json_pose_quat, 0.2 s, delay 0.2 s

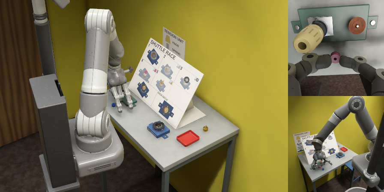R 285 435 886, 0 0 -100, 14 -99 0, 13, tips 0 -20 158, 30 112 167, 0 16 160, -30 112 167. Camera -224 -1346 2263, 28 75 -60, 94 -35 0
{"arm": {"position": [0.285, 0.435, 0.886], "rotation": [0.001, 0.998, 0.068, -0.002], "gripper": 0.013, "thumb": [0.000, -0.020, 0.158], "index": [0.030, 0.112, 0.167], "middle": [0.000, 0.016, 0.160], "ring": [-0.030, 0.112, 0.167]}}

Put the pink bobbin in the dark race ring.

{"arm": {"position": [0.313, 0.345, 0.914], "rotation": [0.001, 0.999, 0.049, -0.002], "gripper": 0.000, "thumb": [0.000, -0.018, 0.156], "index": [0.030, 0.104, 0.172], "middle": [0.000, 0.012, 0.158], "ring": [-0.030, 0.101, 0.173]}}
